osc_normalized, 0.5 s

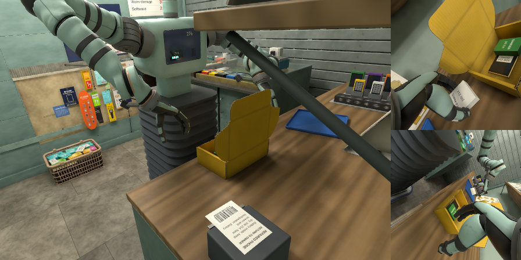R 377 -279 1005, 31 -1 -95, 0 100 -1, 61, tips 13 2 105, 18 76 105, 3 76 105. L 432 102 980, 0 0 -100, -96 29 0, 44, tips 13 -12 105, 18 -68 105, 3 -69 105. Base. Camera 908 -609 1311, -72 55 -43, 63 77 -6

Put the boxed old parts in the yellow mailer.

[0.000, -0.003, -0.001, 0.000, 0.000, 0.000, -0.52, 0.000, 0.000, 0.000, 0.000, 0.000, 0.000, 0.000, 0.000, 0.000, -0.001, -0.662, -0.020, 0.004, -0.005, 0.383, 0.28, 0.000, 0.000, 0.000, 0.000, 0.000, 0.000, 0.000, 0.000, 0.000, 0.000, 0.000, 0.000]
